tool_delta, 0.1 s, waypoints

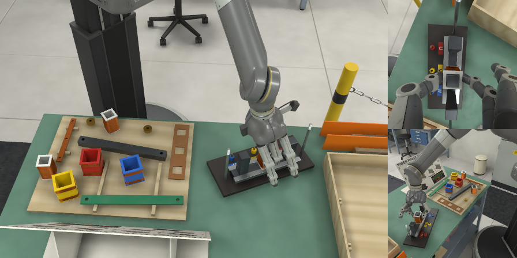R 215 895 714, 21 97 6, 36 -2 -93, 36, tips 0 -31 175, 30 96 176, 0 29 177, -30 94 176. Base. Camera 1795, 1 75 66, 100 -1 0

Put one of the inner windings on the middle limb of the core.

R500500500500500500507t500496500i500500500m500504500r500500500 B500500500
